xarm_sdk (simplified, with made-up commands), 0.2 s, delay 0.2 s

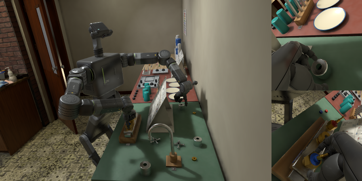R 278 -120 109, 0 1 -100, -58 82 0, 27, tips 15 17 124, 15 77 125, 6 41 71, -10 40 63, -21 39 57. L 441 383 64, 9 17 -98, 88 -47 0, 40, tips 15 -9 124, 15 -85 125, 6 -44 74, -10 -40 66, -21 -39 60. Base. Camera 978 -911 747, -57 74 -36, 81 57 -11
right.set_servo_cartesian([278.5, -119.9, 108.7, 179.8, 0.3, -144.6])
right.set_gripper_position(240)
right.move_thumb(14.5, 16.8, 123.7)
right.move_index(15.4, 76.9, 125.4)
right.move_middle(6.3, 41.0, 71.4)
right.move_ring(-9.9, 40.5, 63.0)
right.move_little(-21.5, 39.2, 57.2)
left.set_servo_cartesian([441.3, 382.6, 63.5, 180.0, -11.4, 62.2])
left.set_gripper_position(355)
left.move_thumb(15.0, -9.1, 124.2)
left.move_index(15.3, -84.7, 125.3)
left.move_middle(6.5, -43.6, 74.0)
left.move_ring(-9.5, -39.9, 66.4)
left.move_little(-20.9, -38.7, 59.8)
base.move(0.0, 0.0, 0.0)

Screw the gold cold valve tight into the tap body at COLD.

right.set_servo_cartesian([272.2, -118.6, 106.0, 180.1, 0.0, -94.5])
right.set_gripper_position(257)
right.move_thumb(14.6, 16.7, 123.7)
right.move_index(15.4, 76.7, 125.4)
right.move_middle(6.3, 45.6, 83.0)
right.move_ring(-9.9, 40.5, 65.6)
right.move_little(-21.5, 39.2, 59.4)
left.set_servo_cartesian([440.8, 383.8, 63.5, 179.9, -11.4, 62.2])
left.set_gripper_position(357)
left.move_thumb(15.1, -8.8, 124.2)
left.move_index(15.3, -84.8, 125.3)
left.move_middle(6.5, -43.5, 73.3)
left.move_ring(-9.5, -40.0, 66.4)
left.move_little(-20.7, -38.6, 59.9)
base.move(-0.1, 0.0, 0.0)
